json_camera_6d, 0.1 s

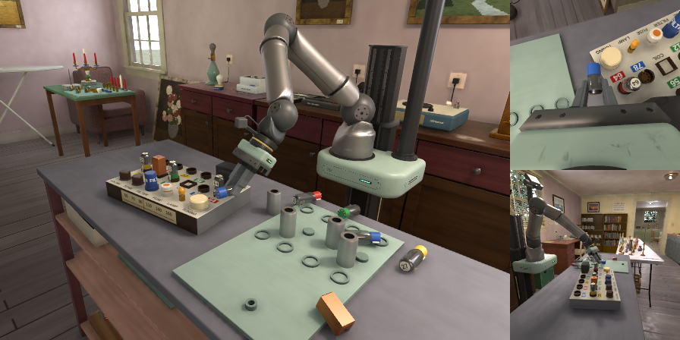R -56 47 834, -56 83 -1, -55 -36 76, 24. Base. Camera 460, 2 -93 -37
{"arm": {"position": [-0.056, 0.047, 0.834], "rotation": [-0.621, -0.429, -0.656, -0.546, -0.363, 0.755], "gripper": 0.024}, "base": [0.000, 0.000, 0.000]}

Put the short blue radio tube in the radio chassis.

{"arm": {"position": [-0.064, 0.019, 0.831], "rotation": [-0.425, -0.328, -0.844, -0.705, -0.464, 0.535], "gripper": 0.000}, "base": [0.000, 0.000, 0.000]}
